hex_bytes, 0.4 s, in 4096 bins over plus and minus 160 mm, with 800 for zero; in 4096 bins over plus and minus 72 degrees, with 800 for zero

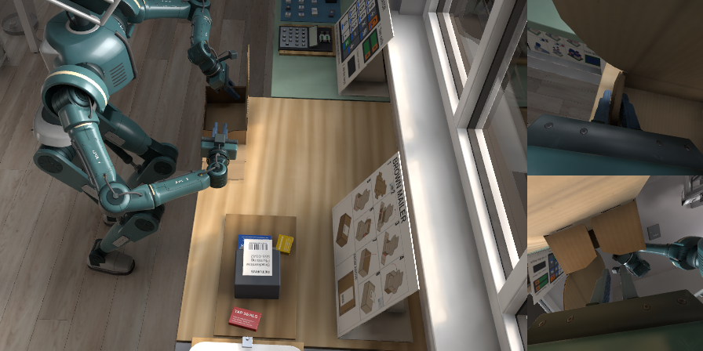R -115 1322 1350, 0 3 100, -99 -10 0, 18. L -74 1375 1572, 56 83 1, 1 1 -100, 17. Base. Camera 1417, 1 75 66, 100 -2 0

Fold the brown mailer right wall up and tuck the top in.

9A1A7D4B48DA95E7F9E9D7BA82B7D97A6802884EF1800800800
